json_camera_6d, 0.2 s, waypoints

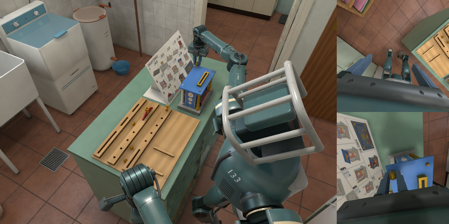R 173 -294 1465, 1 67 75, 88 34 -32, 18. L -68 289 691, 1 66 75, -5 -75 66, 110. Base. Camera 1108, -1 -66 -75
{"right": {"position": [0.173, -0.294, 1.465], "rotation": [0.467, -0.663, 0.585, 0.884, 0.342, -0.318], "gripper": 0.018}, "left": {"position": [-0.068, 0.289, 0.691], "rotation": [-0.998, 0.045, -0.032, -0.055, -0.746, 0.663], "gripper": 0.110}, "base": [0.000, 0.000, 0.000]}

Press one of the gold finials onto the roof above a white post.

{"right": {"position": [0.173, -0.287, 1.472], "rotation": [0.473, -0.664, 0.580, 0.881, 0.352, -0.316], "gripper": 0.008}, "left": {"position": [-0.068, 0.289, 0.690], "rotation": [-0.998, 0.045, -0.032, -0.055, -0.746, 0.663], "gripper": 0.110}, "base": [0.001, 0.000, 0.000]}
